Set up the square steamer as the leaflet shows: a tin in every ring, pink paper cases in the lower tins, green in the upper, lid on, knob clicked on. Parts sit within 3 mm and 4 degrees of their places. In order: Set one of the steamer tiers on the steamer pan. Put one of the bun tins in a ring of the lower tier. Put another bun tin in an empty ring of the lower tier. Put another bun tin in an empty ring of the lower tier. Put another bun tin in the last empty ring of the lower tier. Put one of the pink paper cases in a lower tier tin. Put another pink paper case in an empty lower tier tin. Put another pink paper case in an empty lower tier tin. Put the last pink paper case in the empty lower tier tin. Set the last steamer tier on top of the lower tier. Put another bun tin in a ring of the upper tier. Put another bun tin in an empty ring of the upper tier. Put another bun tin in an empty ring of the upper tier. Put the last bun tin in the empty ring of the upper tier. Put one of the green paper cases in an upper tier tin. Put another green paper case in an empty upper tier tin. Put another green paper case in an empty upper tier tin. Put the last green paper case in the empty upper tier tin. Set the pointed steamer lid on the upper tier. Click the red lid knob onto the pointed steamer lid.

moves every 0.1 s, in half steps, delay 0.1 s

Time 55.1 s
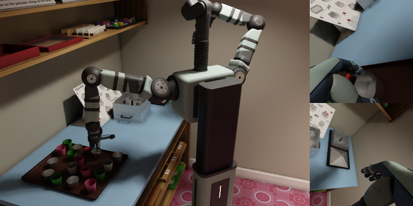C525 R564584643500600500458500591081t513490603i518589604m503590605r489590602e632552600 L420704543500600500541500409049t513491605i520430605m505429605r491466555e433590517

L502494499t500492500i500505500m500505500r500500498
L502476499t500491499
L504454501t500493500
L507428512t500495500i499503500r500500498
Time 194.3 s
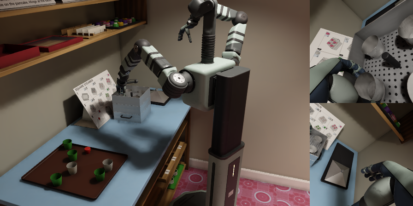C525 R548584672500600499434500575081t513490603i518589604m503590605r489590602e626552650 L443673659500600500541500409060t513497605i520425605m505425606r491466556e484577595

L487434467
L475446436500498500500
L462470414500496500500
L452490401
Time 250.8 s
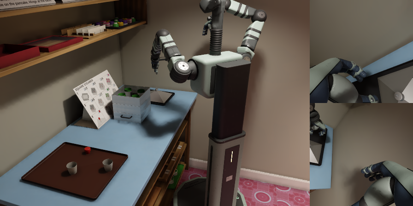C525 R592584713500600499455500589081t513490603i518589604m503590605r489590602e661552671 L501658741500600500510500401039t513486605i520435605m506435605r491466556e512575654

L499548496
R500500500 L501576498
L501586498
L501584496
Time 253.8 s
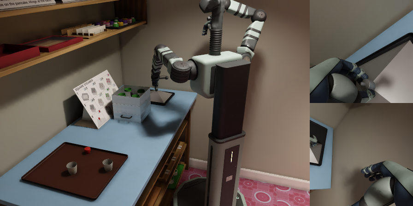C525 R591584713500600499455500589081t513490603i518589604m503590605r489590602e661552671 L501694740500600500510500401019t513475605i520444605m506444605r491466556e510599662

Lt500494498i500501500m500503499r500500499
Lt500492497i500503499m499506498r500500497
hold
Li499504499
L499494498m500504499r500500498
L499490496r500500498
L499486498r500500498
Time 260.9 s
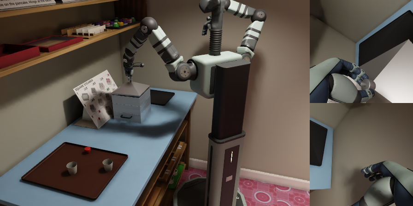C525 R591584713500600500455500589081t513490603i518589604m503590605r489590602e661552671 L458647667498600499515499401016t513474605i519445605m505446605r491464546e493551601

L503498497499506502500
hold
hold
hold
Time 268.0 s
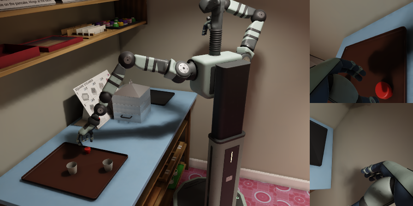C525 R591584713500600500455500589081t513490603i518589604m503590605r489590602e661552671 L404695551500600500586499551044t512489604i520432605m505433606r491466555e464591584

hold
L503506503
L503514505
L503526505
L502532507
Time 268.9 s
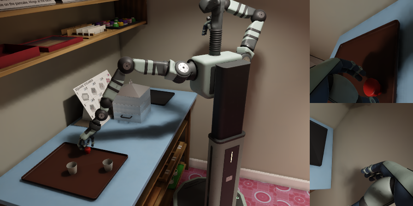C525 R591584713500600500455500589081t513490603i518589604m503590605r489590602e661552671 L405704553500600500586500551043t512488604i520432605m505433606r491466555e463597581

Lt500495500i500505500m500505500
Lt500496500i500505500m500505500
Lt500496500i500504500
Lt500499500i500501500m500501500
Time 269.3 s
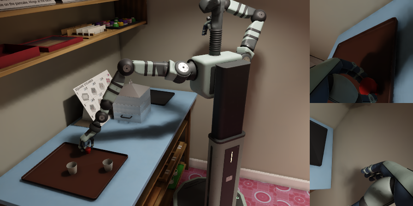C525 R591584713500600500455500589081t513490603i518589604m503590605r489590602e661552671 L405706553500600500586500551030t513482605i520440605m505440606r491466555e463599580

Lt501486497i499506499m500507498r500500499
Lt503471490i499512496m500514494r500500497
Lt504467486i498516495m500517493
L502496499t503472489i499514496m500515494
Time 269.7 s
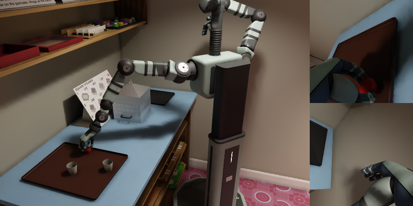C525 R591584713500600500455500589081t513490603i518589604m503590605r489590602e661552671 L405706553500600500586500551025t513480604i520442605m505442605r491466554e463599580

L502478499500504500500t502474490r500500498
L504456501500508500500t501478493i499512497m499513495r500500498
L506426508500514500500t501484496i498508498m499510497r500500498
L512410516500520500500t501489498i498506499m499508498r500500498
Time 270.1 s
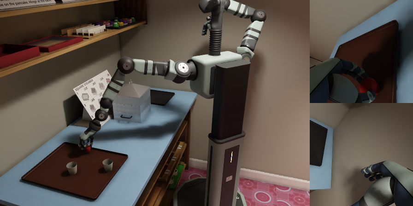C525 R591584713500600500455500589081t513490603i518589604m503590605r489590602e661552671 L405702553500600500588500548025t513479604i521442605m506441605r491466551e463596582

L522412540500528500500t501492498i499504499m500506498r500499498
L534428564500534500500t500493499i500503500m500504499r500499498e527430537
L542440579500538500500t500495499i500502500m500503499
L545446584500538500500t500493499m500504499r500499500
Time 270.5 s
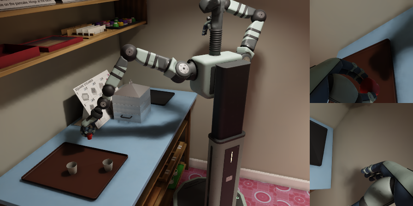C525 R591584713500600500455500589081t513490603i518589604m503590605r489590602e661552671 L408685561500600500595500531026t513481604i520442605m505442605r491465549e467581591

L544446586500538500500
L544446586500538500500
L544446586500538500500
L546446586501538498500t500494499m500504499
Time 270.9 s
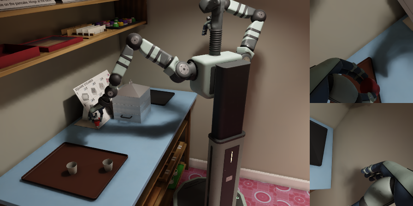C525 R591584713500600500455500589081t513490603i518589604m503590605r489590602e660552671 L417674579500600500600500503027t513481605i520442605m505442606r491464549e475568599

L544446586502538499500
L544446586502538501500t500495499m500503499r500500501
L546446586500538500500
L546446586500538500500
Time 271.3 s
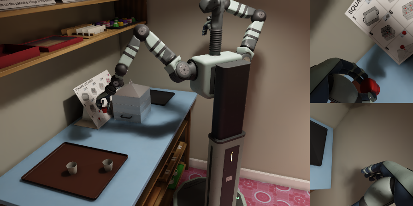C525 R591584713500600500455500589081t513490603i518589604m503590605r489590602e660552671 L426663597500600500597500476027t513481605i520442605m505442606r491464549e485559606

L543446587501538498500t500494499
L544446586501538498500t500493498i499503499m500504498
L546446586500538500500t500492498r500500499
L546448586500538500500t500490498i500505499m500506498e554484543
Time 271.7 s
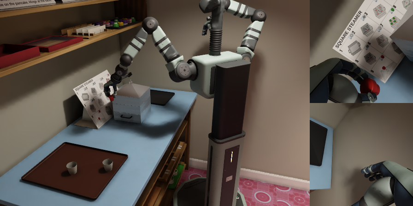C525 R591584713500600500455500589081t513490603i518589604m503590605r489590602e660552671 L434652616500600500587500450027t513481605i520442605m505442605r491464549e496551612

L545454588500536500500t501486497i500507498m500507498e551490548
L544458592500536500500t501480495i499510498m500510497r500500499e548492537
L546464594502536499500e545494525
L548468593502534499500t501482495i499508498r500499499e539496524
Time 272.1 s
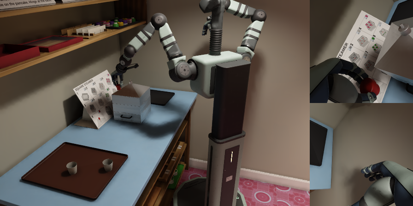C525 R591584713500600500455500589081t513490603i518589604m503590605r489590602e661552671 L445641638500600500568500427025t513480604i520443605m505442605r491464548e510547621

L549472591500534500500t501485496i499507498m500508497
L547474591500534500500t501488497i499505498m500507498
L541482581500528500500t501491498i499504499m500505499r500500499
L533490566502522501500
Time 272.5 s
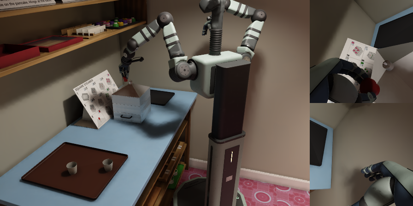C525 R591584713500600500455500589081t513490603i518589604m503590605r489590602e661552671 L453636655500600500550500414026t512481604i520443605m505442605r491464547e516547625

L524502547
L514512525501504498500m500506498
L505510510
hold
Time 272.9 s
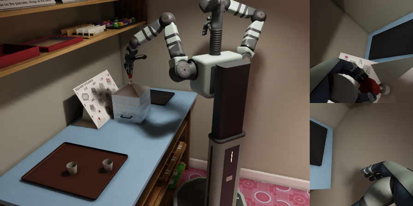C525 R591584713500600499455500589081t513490603i518589604m503590605r489590602e661552671 L458636666500600500541500409026t513481604i520442605m505442606r491464547e518548629

L501500496502500501500
hold
hold
hold
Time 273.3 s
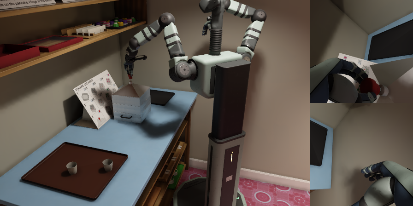C525 R591584713500600500455500589081t513490603i518589604m503590605r489590602e661552671 L458637666500600500541500409026t513481604i520442605m505442606r491464547e518549629

hold
L499498498
hold
L499500498
hold
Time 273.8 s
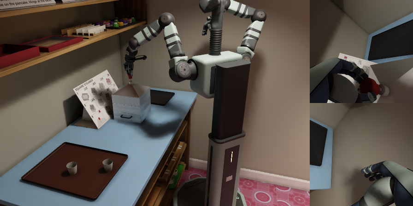C525 R591584713500600500455500589081t513490603i518589604m503590605r489590602e661552671 L458637666500600500541500409026t513481604i520442605m505442606r491464547e518549629

hold
L501498498
L500500500
L501502502
L501508502
L500512500
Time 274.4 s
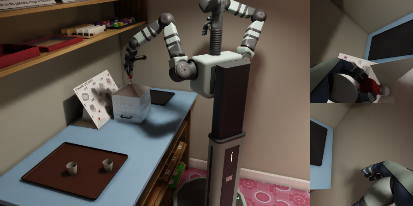C525 R591584713500600500455500589081t513490603i518589604m503590605r489590602e661552671 L458637667500600500541500409026t513481604i520442605m505442606r491464547e517549629

L501514498
L501516496
L503516497
L503518497t501488498i499506499m500507498
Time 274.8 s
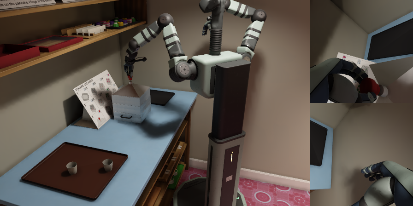C525 R591584713500600500455500589081t513490603i518589604m503590605r489590602e661552671 L458640667500600501541501409026t513481604i520442605m505442605r491464547e516550630

L502522499t502485497i499507499m500508498
L502526499t502482495i499508498m500509497
L502526499t502482496
L502522499
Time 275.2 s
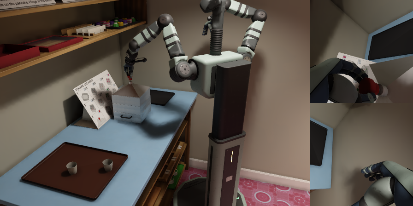C525 R591584713500600500455500589081t513490603i518589604m503590605r489590602e661552671 L458642667500600501541500409026t513481604i520443605m505442605r491464547e514551631

L499500498t501483496i499507498
L499492496i499506498m499507498
L499488496t500484497i499506499
L499486498t500485497i499506499
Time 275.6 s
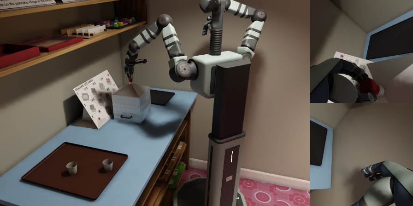C525 R591584713500600499455500589081t513490603i518589604m503590605r489590602e661552671 L458643667500600500541500409026t513481604i520443605m505443605r491464547e515551631

Lt501486497m500507498
Lt501489498i499504499m500506499
Lt500492498i499503499m501504499
L502496499t500493498i500502499r500500501
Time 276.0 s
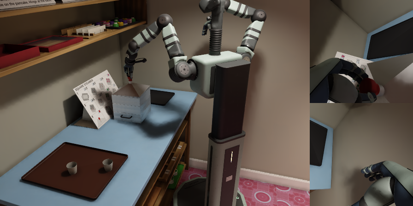C525 R591584713500600500455500589081t513490603i518589604m503590605r489590602e661552671 L458642667500600500541500409026t512481605i520442605m505442605r491464547e515550630

Lt500495499m500503499r500501502
Lr500501503
Lt500491498i499504499m500505498
L501500496t501486497i499506499m500507498
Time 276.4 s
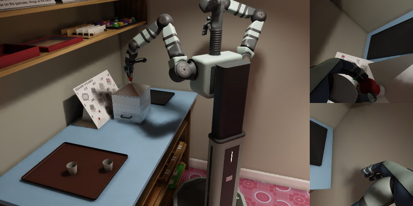C525 R591584713500600500455500589081t513490603i518589604m503590605r489590602e661552671 L458641667500600500541500409027t512482605i520442605m505442606r491465549e515550630

L501508496t501485497r500500499
L501512496t500493499i500503500m500504499r500500499
Lt500501500i500500499m500501500r500500499
L501502498t500501500i500499500m500499500r500500501
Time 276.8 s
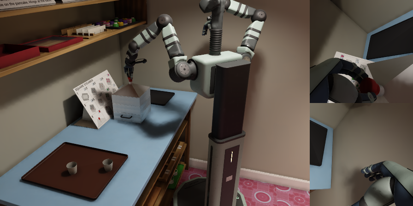C525 R591584713500600500455500589081t513490603i518589604m503590605r489590602e661552671 L458643667500600501541500409027t513481605i520442605m505442606r491465549e515551631

Lt500501500r500500501
Lt500501500i500499500m500499500
Lt500502500i500499500m500498500
Lt500503500i500498500m500497500
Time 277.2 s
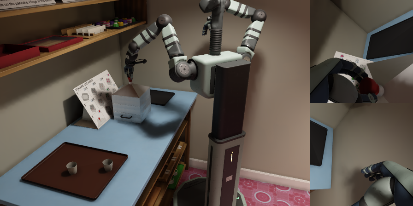C525 R591584713500600499455500589081t513490603i518589604m503590605r489590602e661552671 L458643667500600500541500409033t513485605i520440605m505439606r491465550e514551631

Li500498500
Lt500501500m500498500r500501502
Lt500499500i500499500r500501504
L501486496t500501500i500496500m500497500r500501504
L499466496t500505500i500493500m500494500r500501503
L488456476t500507500i500492500m500493500r500500502
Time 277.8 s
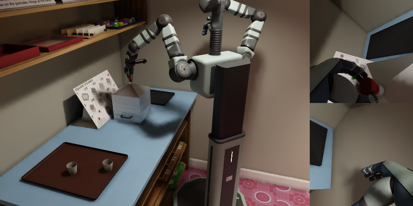C525 R591584713500600499455500589081t513490603i518589604m503590605r489590602e661552671 L458643667501600500541500409036t513485605i520438605m505437606r492466553e515551631

L469462441
L452474413r500500501
L445486403e453496453
L444492405
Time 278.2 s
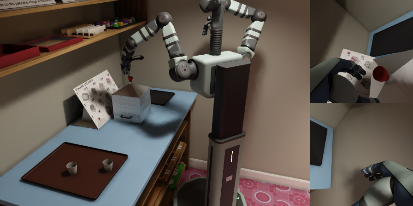C525 R591584713500600499455500589081t513490603i518589604m503590605r489590602e661552671 L451635654500600501541501409049t512492605i520430605m505430606r492466555e510547620

L448494412
L457494425
L469496443
L482496461e481508493
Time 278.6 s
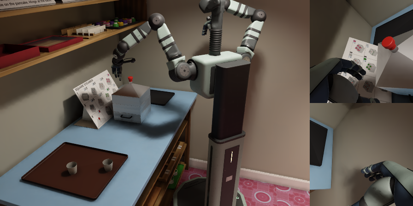C525 R591584713500600500455500589081t513490603i518589604m503590605r489590602e661552671 L440634637500600501541501409050t512492605i520430605m505430606r492466555e501548610

Le494506507
hold
hold
hold
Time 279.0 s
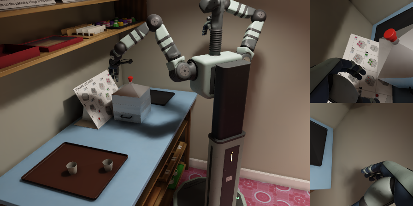C525 R591584713500600500455500589081t513490603i518589604m503590605r489590602e660552671 L439633634500600501541500409050t512492605i520430605m505430606r492466555e500548611

hold
hold
L503498497
hold
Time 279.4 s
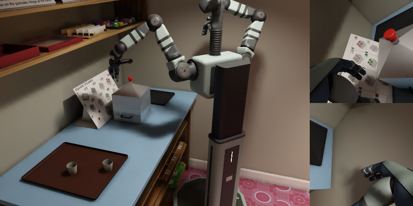C525 R591584713500600500455500589081t513490603i518589604m503590605r489590602e660552671 L439633634500600501541500409050t512492605i520430605m505430606r492466555e501548611

hold
hold
hold
hold
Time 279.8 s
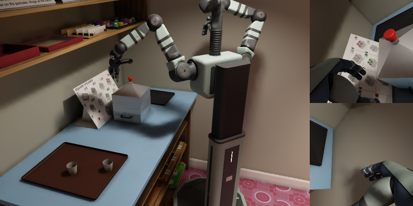C525 R591584713500600500455500589081t513490603i518589604m503590605r489590602e660552671 L439633634500600501541500409050t512492605i520430605m505430606r492466555e501548611

hold
hold
hold
hold
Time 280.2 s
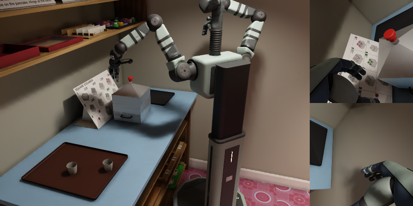C525 R591584713500600500455500589081t513490603i518589604m503590605r489590602e660552671 L439633634500600501541500409050t512492605i520430605m505430606r492466555e501548611

done
